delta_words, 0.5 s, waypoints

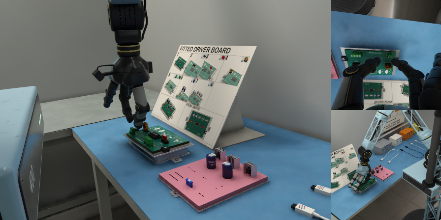R -105 226 760, -4 100 9, -53 -10 84, 27, tips 0 -26 176, 30 124 157, 0 24 178, -30 124 157. Camera 1098, -2 27 96, 100 7 0

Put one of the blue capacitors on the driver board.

R right 131 up 1 near 135 tipnear 3 ccw 16 tipright 1 open 1t500500500i500500500m500500500r500499500
